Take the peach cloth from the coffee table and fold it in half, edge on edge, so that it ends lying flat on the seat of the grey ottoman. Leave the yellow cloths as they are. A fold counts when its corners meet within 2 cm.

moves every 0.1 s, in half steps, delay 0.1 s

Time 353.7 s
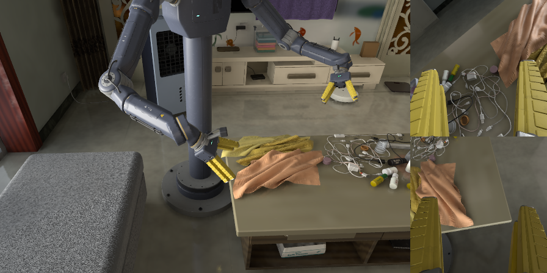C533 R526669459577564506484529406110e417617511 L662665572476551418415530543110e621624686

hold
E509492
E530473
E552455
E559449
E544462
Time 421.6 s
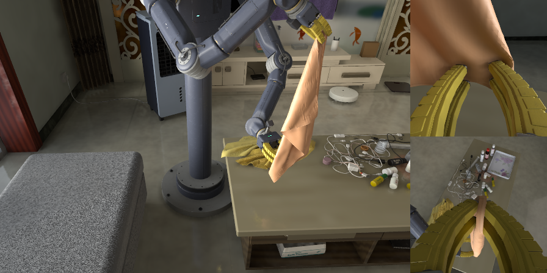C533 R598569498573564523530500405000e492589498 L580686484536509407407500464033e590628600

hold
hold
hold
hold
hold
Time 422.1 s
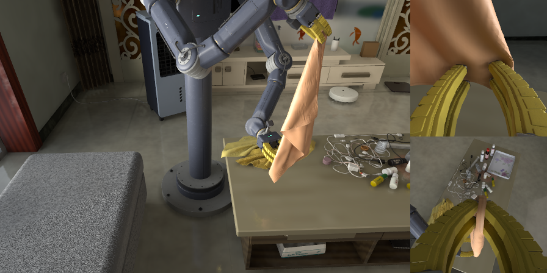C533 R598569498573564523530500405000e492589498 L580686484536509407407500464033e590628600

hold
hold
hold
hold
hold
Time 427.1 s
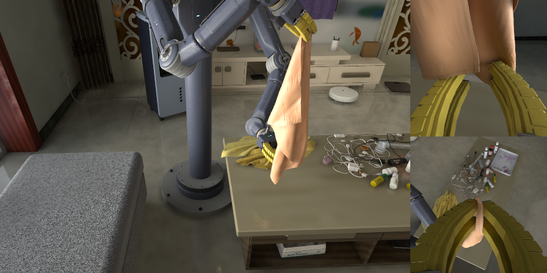C533 R582564489571565528536500407000e479584491 L580686484536509407407500464033e590628600

hold
hold
hold
hold
hold
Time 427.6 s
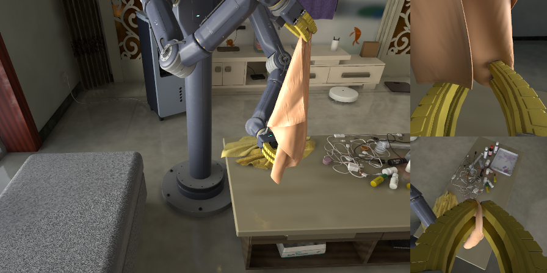C533 R582564489571565528536500407000e479584491 L580686484536509407407500464033e590628600

hold
hold
hold
hold
hold
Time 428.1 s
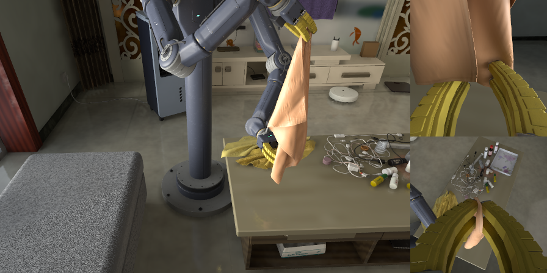C533 R582564489571565528536500407000e479584491 L580686484536509407407500464033e590628600

hold
hold
hold
hold
hold
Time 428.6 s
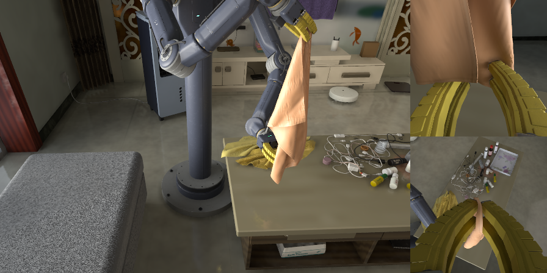C533 R582564489571565528536500407000e479584491 L580686484536509407407500464033e590628600

hold
hold
hold
hold
hold
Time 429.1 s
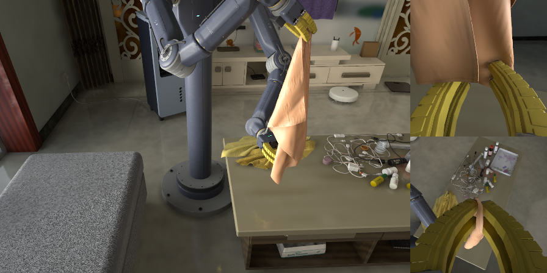C533 R582564489571565528536500407000e479584491 L580686484536509407407500464033e590628600

hold
hold
hold
hold
hold
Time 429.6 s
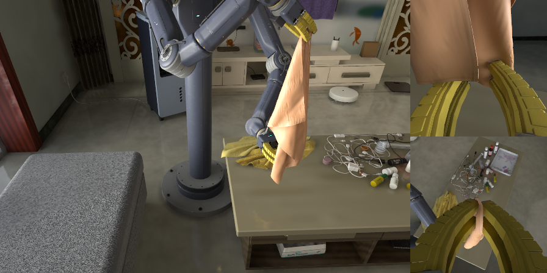C533 R582564489571565528536500407000e479584491 L580686484536509407407500464033e590628600

hold
hold
hold
hold
hold
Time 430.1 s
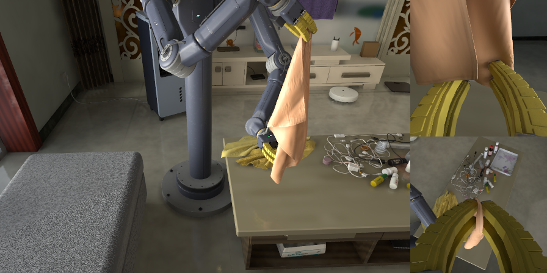C533 R582564489571565528536500407000e479584491 L580686484536509407407500464033e590628600

hold
hold
hold
hold
hold
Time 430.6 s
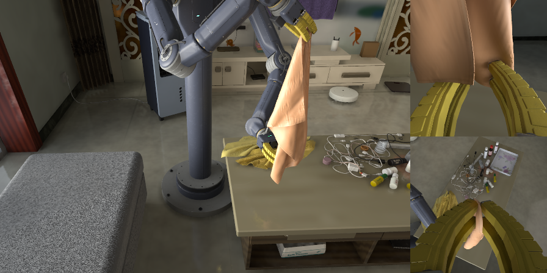C533 R582564489571565528536500407000e479584491 L580686484536509407407500464033e590628600

hold
hold
hold
hold
hold
